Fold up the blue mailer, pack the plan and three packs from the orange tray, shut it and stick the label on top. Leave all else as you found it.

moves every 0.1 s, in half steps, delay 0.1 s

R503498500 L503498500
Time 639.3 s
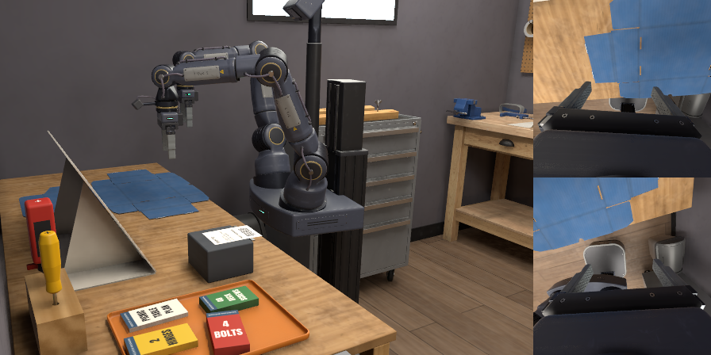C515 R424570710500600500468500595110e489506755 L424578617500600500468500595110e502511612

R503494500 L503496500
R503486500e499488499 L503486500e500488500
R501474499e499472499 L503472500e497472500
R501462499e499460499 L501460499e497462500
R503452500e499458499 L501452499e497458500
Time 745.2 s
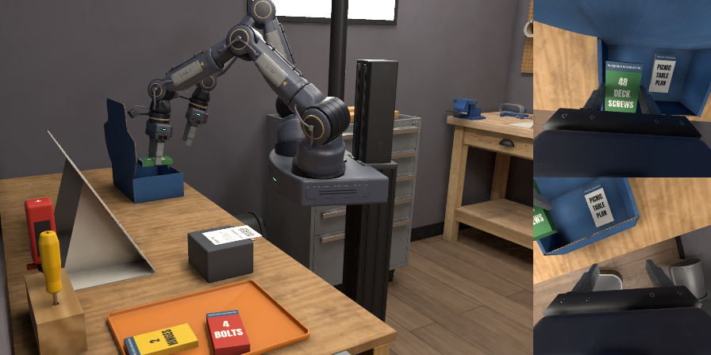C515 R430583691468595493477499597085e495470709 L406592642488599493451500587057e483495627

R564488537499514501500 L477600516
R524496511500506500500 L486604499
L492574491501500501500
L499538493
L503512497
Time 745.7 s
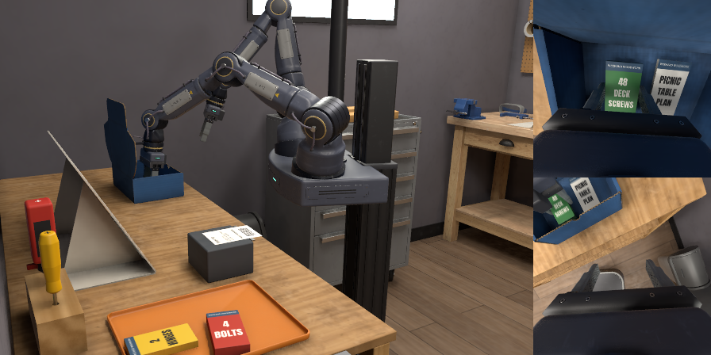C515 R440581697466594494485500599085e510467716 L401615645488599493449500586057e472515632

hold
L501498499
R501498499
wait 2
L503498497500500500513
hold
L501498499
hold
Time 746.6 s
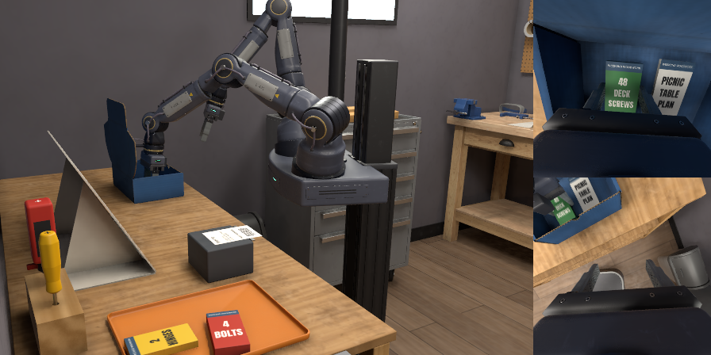C515 R440581698467594495485500599085e510467716 L401617645488599493449500586057e472516632

hold
hold
hold
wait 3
L503470497
L503422497
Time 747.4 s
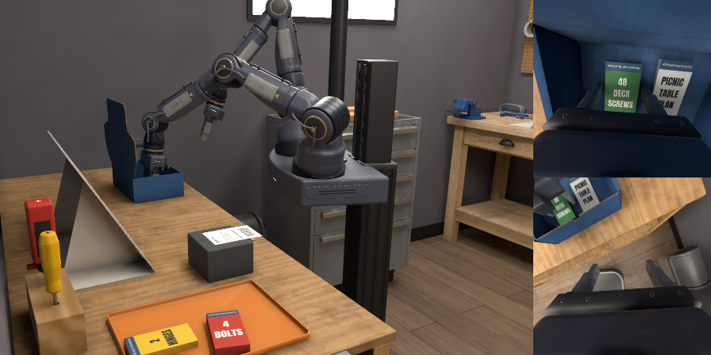C515 R440581698467594495485500599085e510467716 L401616645488599493449501586070e472516632

L507388493501500501515
L516386479501502501500
L533410456497506503500e545422478
L554442429497512506500e555416471
L569468409497516508500
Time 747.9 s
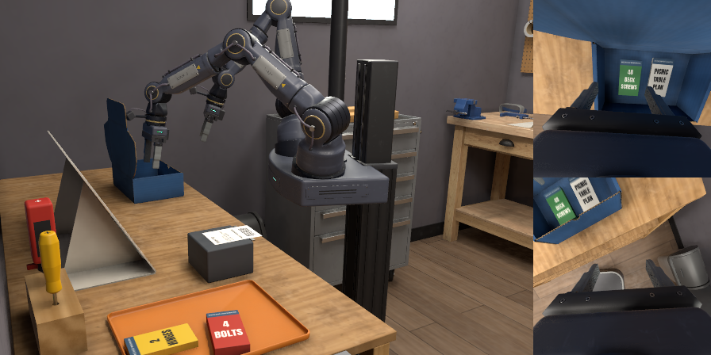C515 R440581698467594495485500599085e510467716 L406591639486599493452500588085e480498628

L573480402497516508500
L575484404497516508500
L573486405495514507500
L575486404495514507500
L575484404495516507500
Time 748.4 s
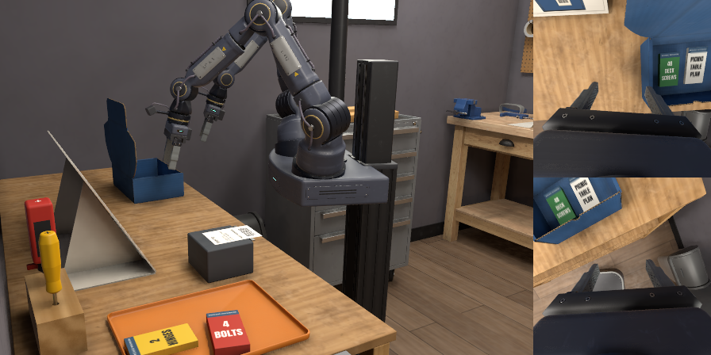C515 R440581698467594495485500599085e510467716 L426586613477597493466499594085e496477613

L575484401497516508500
L572484404498514507500
L572486407497514506500
L570486411495514507500
L555490433497510506500
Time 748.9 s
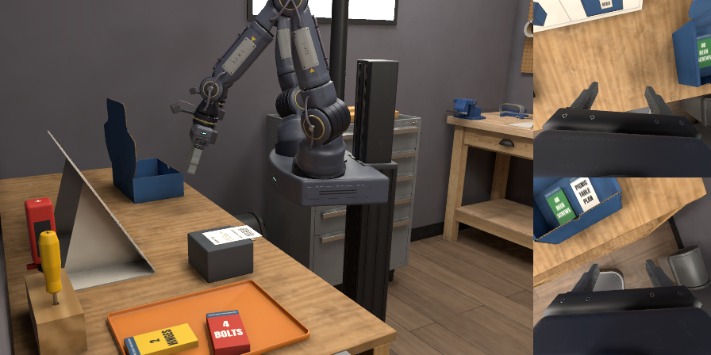C515 R440581697467594495485500599085e510467716 L446582587468595495481499598085e513467592

L530494464499506501500
L509498486
hold
hold
L503498500
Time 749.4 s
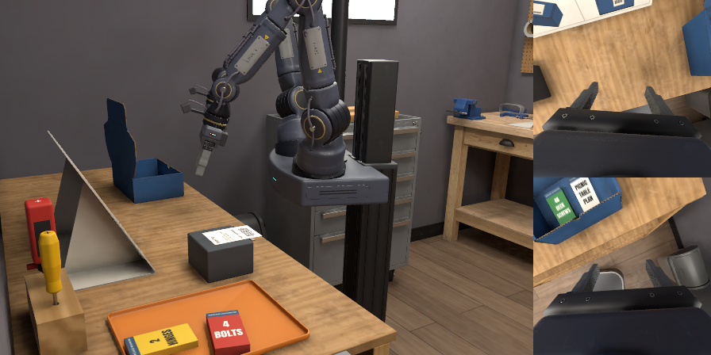C515 R440581697467594495485500599085e510467716 L451581580467594495485500599085e521465583

hold
hold
hold
L501500501
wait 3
B500502501
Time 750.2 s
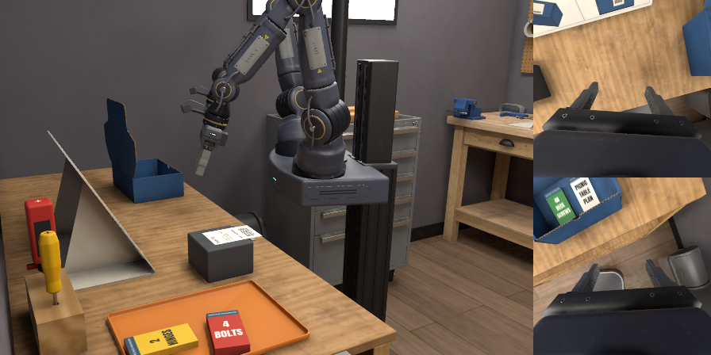C515 R440581697467594495485500599085e510467716 L451581580467594495485500599085e521465584

B499507503
B498515505
B498523508
B497531511
B496538514
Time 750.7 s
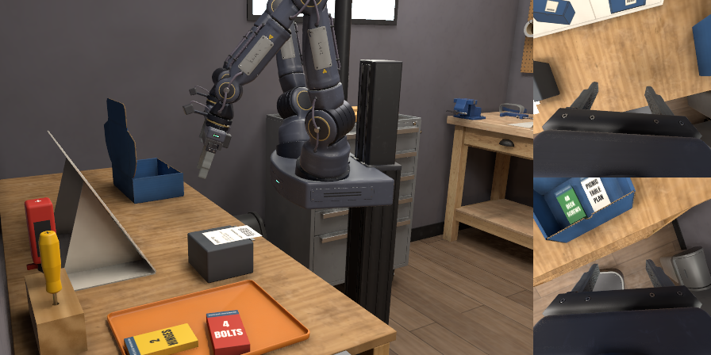C515 R441581688467594494483500598085e510467709 L455581571467594494483500598085e523465577

B495545517
B494551520
B493556522
B493560523
B493565524
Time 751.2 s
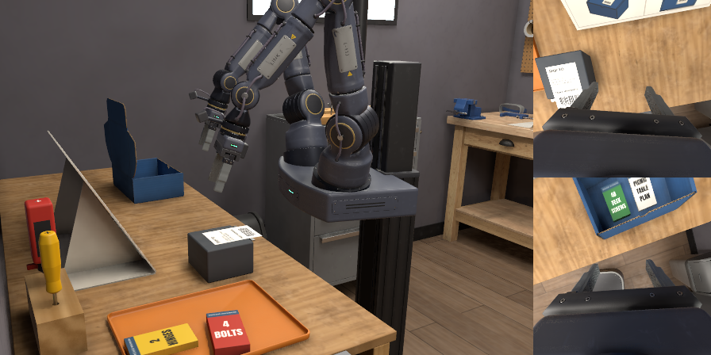C515 R446581654467594491475500597085e513467683 L468581538467594492476500597085e535465552

B492567525
B492569526
L503498500499500501500 B492571526
B492570526
B491568526
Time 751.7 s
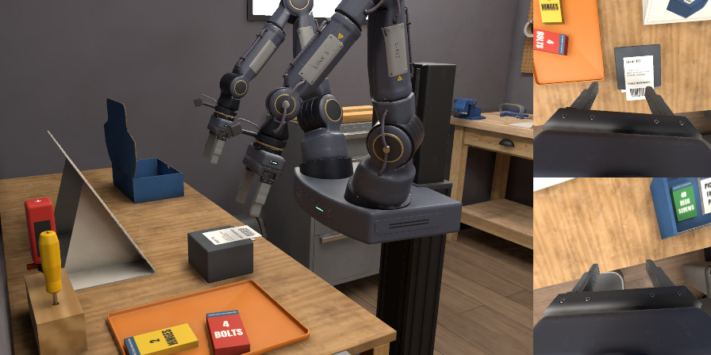C515 R457581608468594488466500594085e521467643 L490581495468594488466500594085e555465515

B492565525
B492564524
L501498501 B493561523
B494557521
B494551519
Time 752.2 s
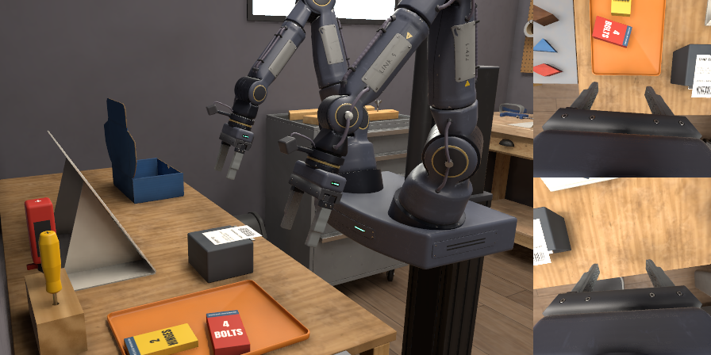C515 R471581566469594486458500591085e531467607 L514581456469594485458500591085e578465483

B495545517
B496537514
B497530511
B497522509
B498515506
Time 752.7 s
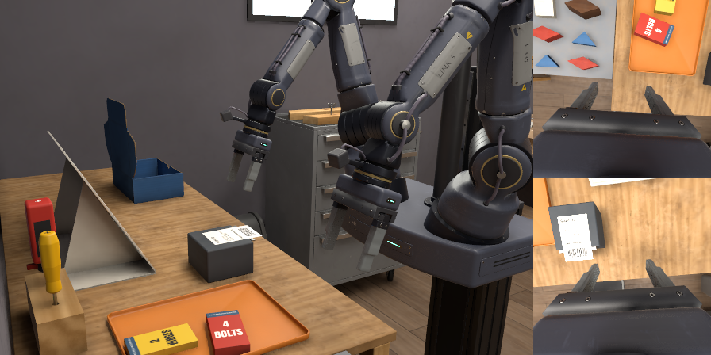C515 R481581541470594484453500588085e540467583 L530581434470594484453500588085e594465462

B500507502
hold
hold
hold
hold
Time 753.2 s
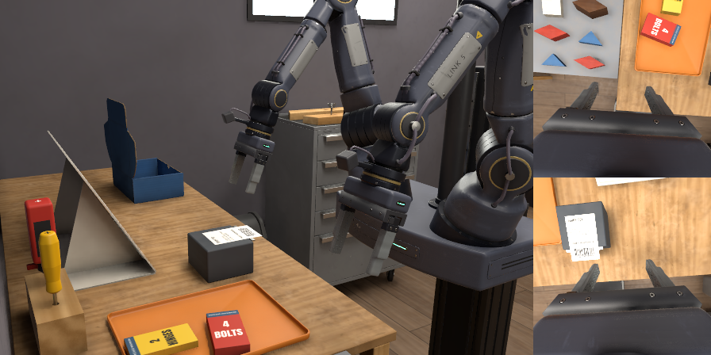C515 R482581539470594484452500588085e542467579 L532581432470594483452500588085e597465459

hold
hold
L452520501506464497497
L402542503512428495500
L379554508513414493500
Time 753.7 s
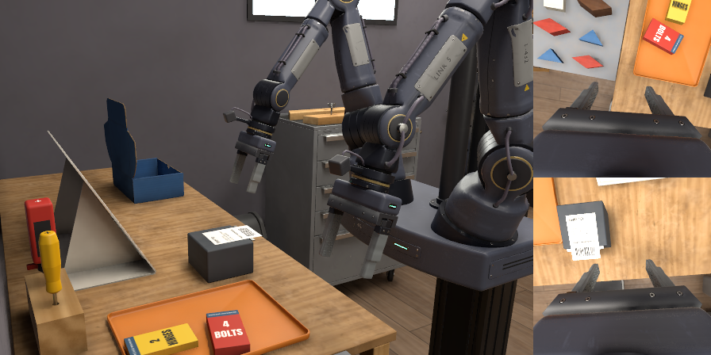C515 R483581539470594484452500588085e542467579 L525584432475595481437499577085e590466462

L384552510513414496500
L387550507513416496500
L388550505513416496500
L388552505513418496500
L399546506511426498500
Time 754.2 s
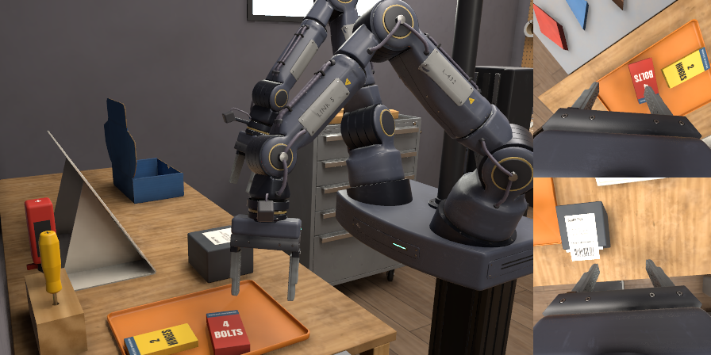C515 R482581539470594484452500588085e542467580 L493599434497598481400499507082e550489477

L435530503508452500500
L473510500504480502500
L496498498501494501500
hold
L501498499
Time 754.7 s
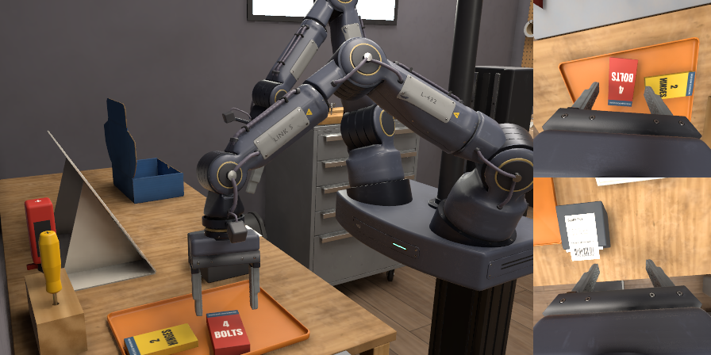C515 R483581539470594484452500588085e542467580 L481604434504599487403500477082e538506476

hold
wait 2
L503498497
hold
L503498497
hold
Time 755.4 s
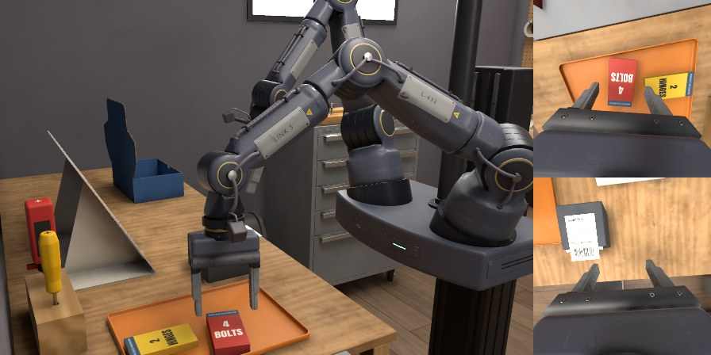C515 R482581539470594484452500588085e542467580 L481604434503599487403500477082e538506476

hold
L504518502
L503538503
L501548501
L501546501
L501534501
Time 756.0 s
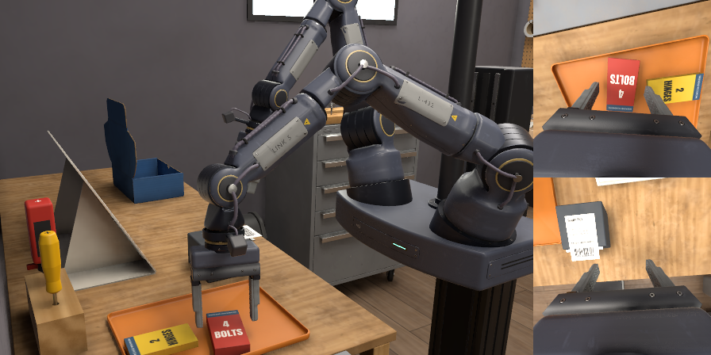C515 R482581539470594484452500588085e542467580 L481611434503599487403500477082e536510475

L503520500500498500464
L501508499
hold
hold
hold
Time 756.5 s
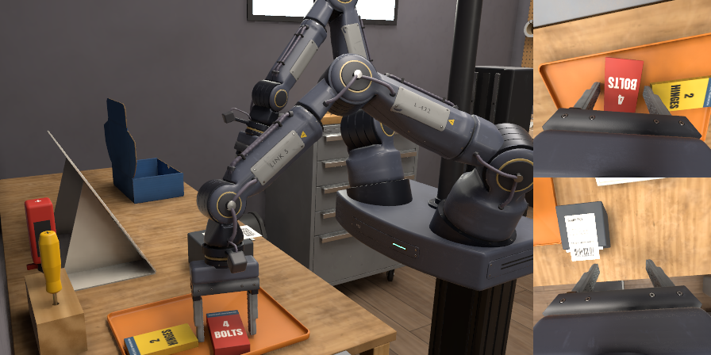C515 R482581539470594484452500588085e542467580 L481616434504599486403500476071e534513475

hold
R500498492 L503498500
R488498449 L503488500
R476498403499500501500 L503472500
R471498383500502503500 L503446497
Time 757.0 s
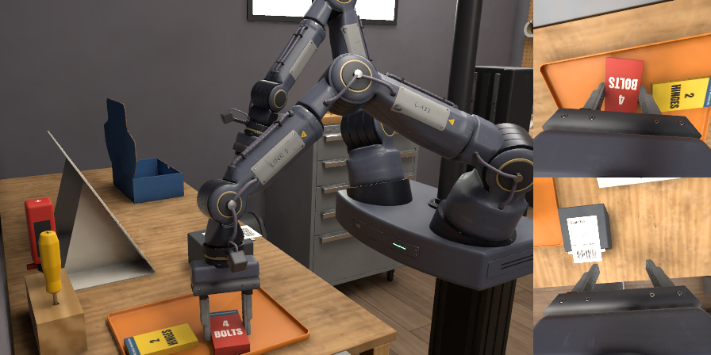C515 R481581534470594484452500588085e540467576 L481616435504599486403500476058e534513475

R469498381500502503500 L506422497499506501500
R471498380 L520410501494532503500
R471498380497500503500 L541410500491558502500
R469498381 L572430496490568504500
R469498384498502504500 L598456491490568504500
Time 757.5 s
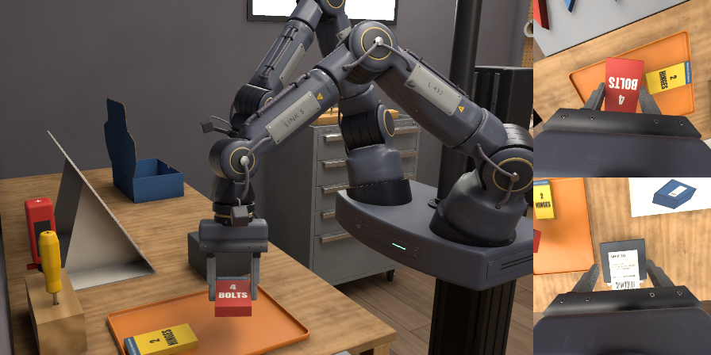C515 R472581501469594484453500588085e529471551 L485596434498598483400498500058e544496477

R469498381 L609466492490568504500
R469498381497500503500 L611468493490566504500
R468500380497500503500 L611468493490566504500
R468504383 L611468493490566504500
R469520387498502504500 L611466493490566504500
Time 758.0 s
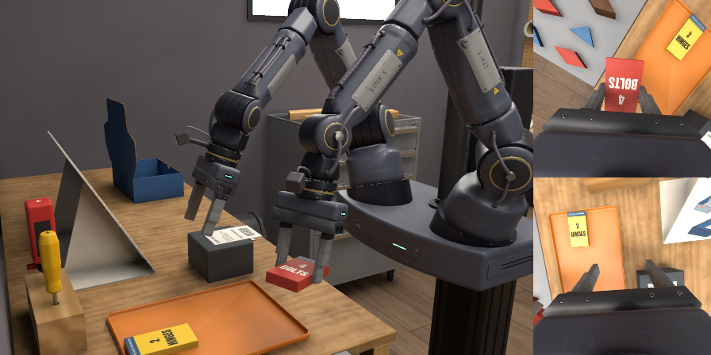C515 R463581469467593483454500589085e523481529 L513586432481596480420496560058e572472469

R470540394 L601468494490562504500
R471558398497500503500 L564480498493540501500
R470568408497500503500 L521494499
R471572418 L500498500499500499500
R475568423497500503500
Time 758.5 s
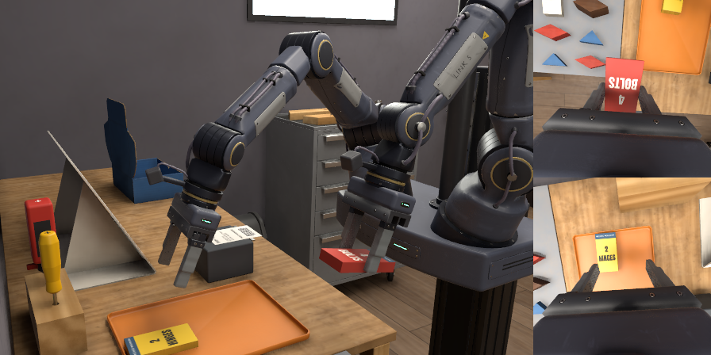C515 R456593439465592483455500589085e517504507 L533581431470594484453500588058e598465458

R485540451
R494514481
R496500498
hold
hold
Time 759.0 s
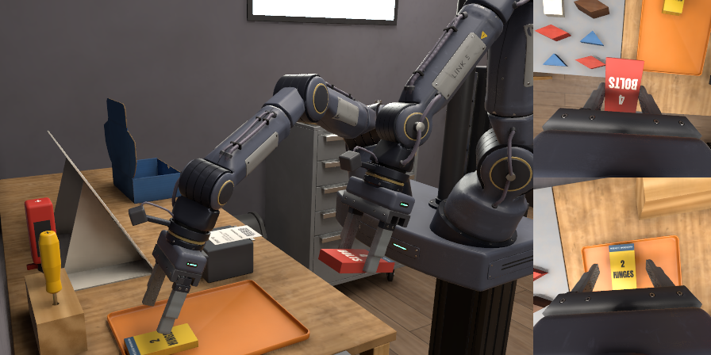C515 R452603427464592482455500590085e515521499 L533581431470594484452500588058e598465458

hold
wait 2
L501498504
hold
L501496504
L501496504
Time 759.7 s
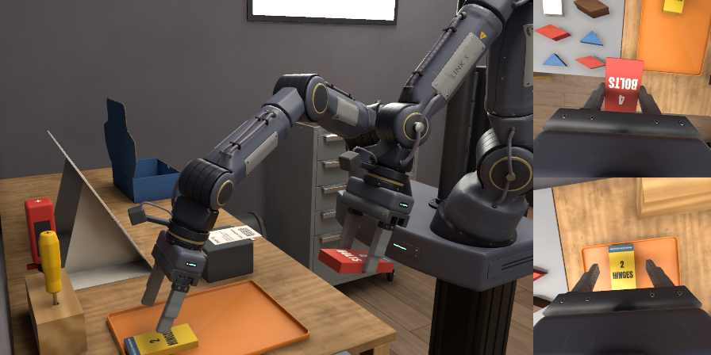C515 R452603428464591482455500589085e515521499 L533581431470594484452500588058e598465458

hold
hold
R510518505501502499494
R515538508503502494500
R514550506
R507546505
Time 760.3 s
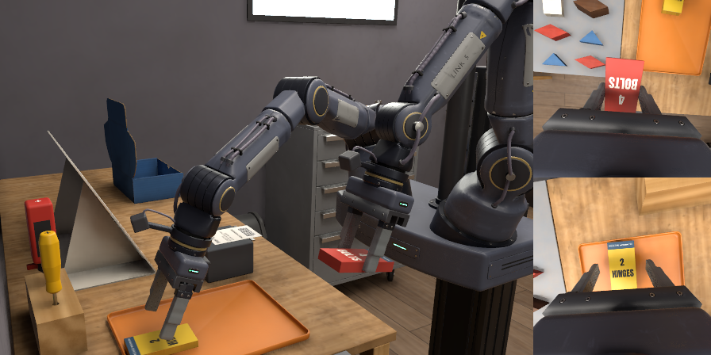C515 R454608428465592483456500590079e515523498 L533581431470594484452500588058e598465459

R504536504
R500520503500500500466
R500508503
hold
hold
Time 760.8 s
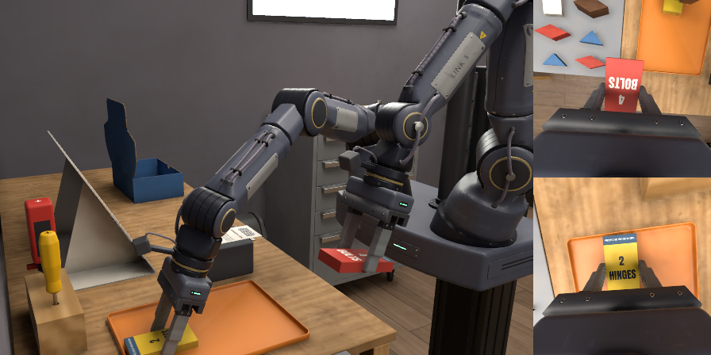C515 R454616428466593484456500590058e514528497 L533581431470594484452500588058e598465459

hold
R503488503
R503472503
R501444501
R503420506
R508408523
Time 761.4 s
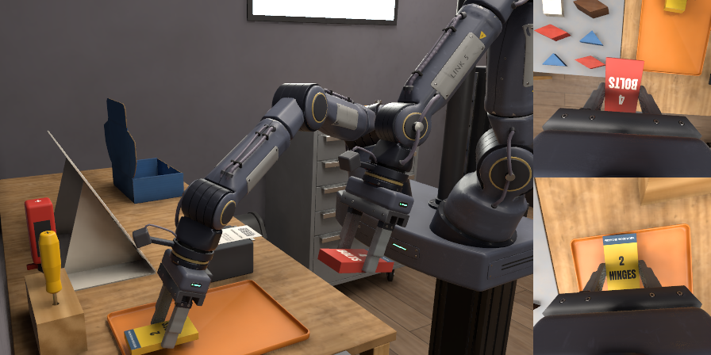C515 R454611429466593484456500590057e515524498 L533581431470594484452500588058e598465459

R517412545
R527440576501498499500
R534464602
R538478612
R539480611500500497500
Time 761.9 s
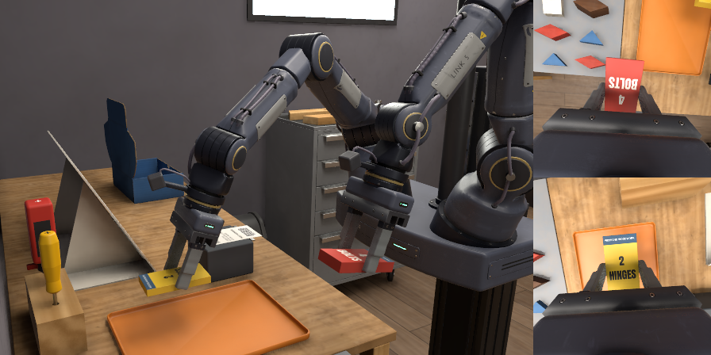C515 R459593444467593484455500589057e519499509 L533581431470594484452500588058e598465459

R541480615501498499500
R541480615501498499500
R541480612
R538480609501498499500
R539482611
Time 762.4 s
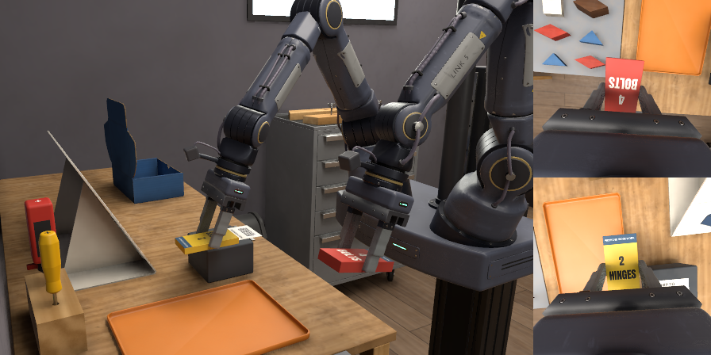C515 R470588475468593483454500589057e525480529 L533581431470594484452500588058e598465459

R538482612501500499500
R538480612501500499500
R538480612501498499500
R537480608
R533482595501500499500
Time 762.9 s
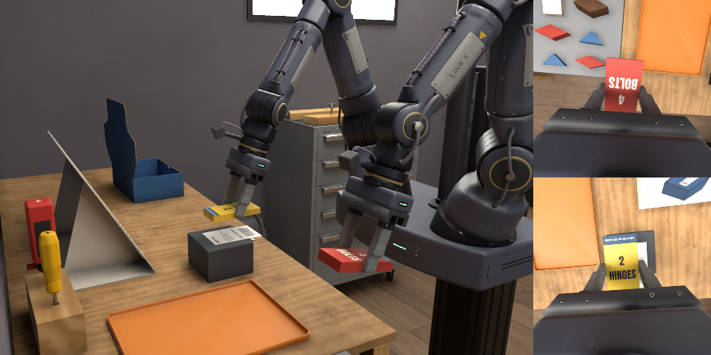C515 R480583505469594483453500588057e533469553 L533581431470594484452500588058e598465458

R523488563
R510494529
hold
hold
hold
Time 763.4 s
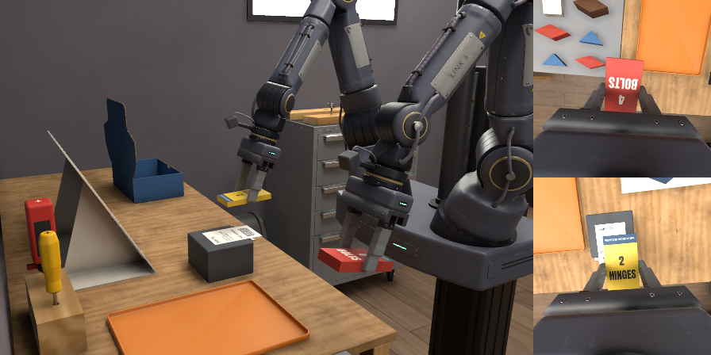C515 R485581519470594484453500588057e539466566 L533581431470594484452500588058e597465459

R501496501
hold
R501498501 B500497500
B499492500
B498486500
B498480500
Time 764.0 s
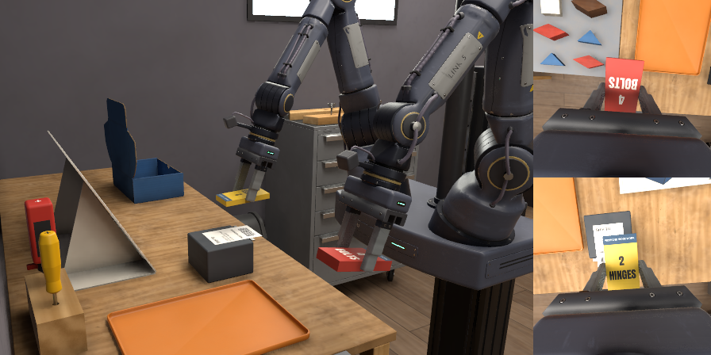C515 R484581521470594484453500588057e538466567 L532581433470594484452500588058e597465460

B497475500
B497469501
B496464501
B495460500
B495456500
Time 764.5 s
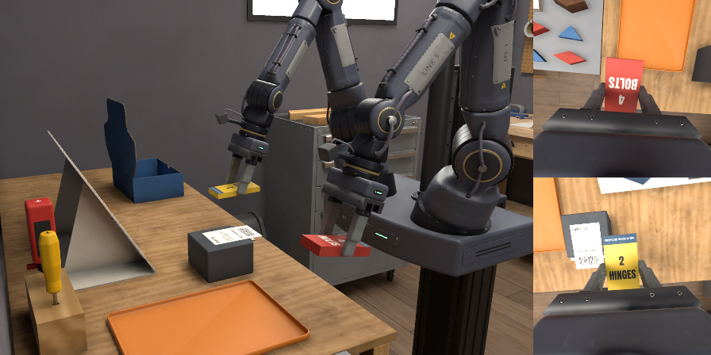C515 R478581536470594484452500588057e532466581 L526581449470594484452500588058e591465474

B495450501
B494446501
B493442500
B493438500
B493435501
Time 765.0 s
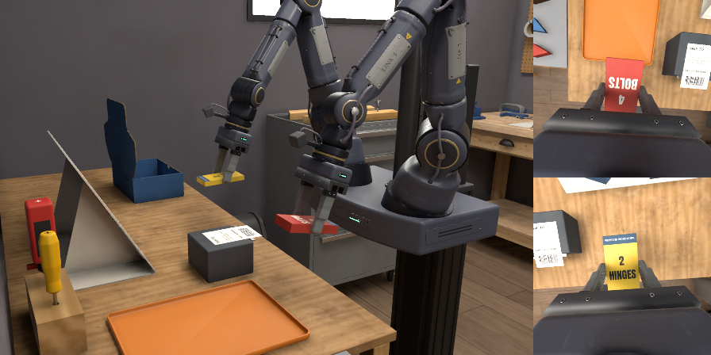C515 R467581563470594484452500588057e522466606 L515581475470594484452500588058e581465500

B493435501
B492432500
B492428500
B492427501
B492426501
